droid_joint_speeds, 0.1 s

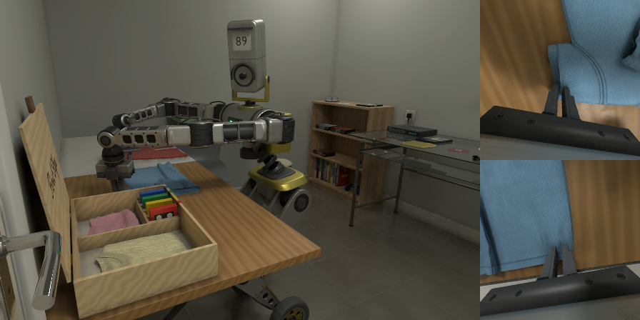R joints 97 55 -103 88 -74 76 -60, 489 -271 16, 1 24 -97, 100 -1 1, 10. L joints 91 -3 -97 33 -75 86 -87, 576 10 15, -7 -12 -99, -85 53 -1, 9. Torso joints 256. Base. Camera 738 1091 423, -49 -83 -27, -86 51 1

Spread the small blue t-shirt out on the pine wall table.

[0.00, 0.04, 0.00, 0.06, 0.00, -0.01, 0.02, 0.92, 0.02, 0.07, 0.00, 0.15, 0.00, -0.02, 0.07, 0.94, 0.000, 0.000, 0.000, 0.00]
